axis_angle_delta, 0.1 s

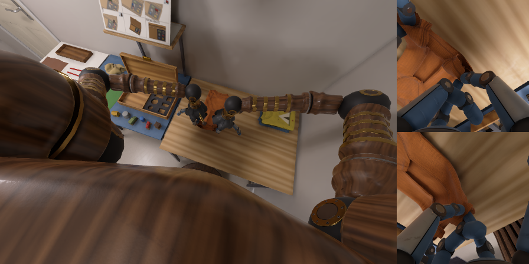R 461 1 130, 0 10 -99, -100 2 0, 2, tips 0 -8 177, 140 0 161, 0 13 180, 26 0 113. L 464 146 129, -1 -9 -100, -100 2 1, 0, tips 0 7 176, -26 0 114, 0 -13 179, -140 0 160. Base. Head 18 69. Camera 90 19 933, 34 11 -93, 31 -95 0

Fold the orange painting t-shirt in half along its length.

right position: 1.2 -0.1 1.0; gripper: 0.0; thumb: 0.0 0.5 -0.3; index: 0.0 0.0 0.0; middle: 0.1 -0.8 -0.4; ring: 0.0 0.0 0.1
left position: 1.2 0.0 1.0; gripper: 0.0; thumb: 0.0 -0.3 -0.2; index: 0.0 0.0 0.0; middle: 0.0 0.7 -0.4; ring: 0.0 0.0 0.0
base: 0.0 0.0 0.0
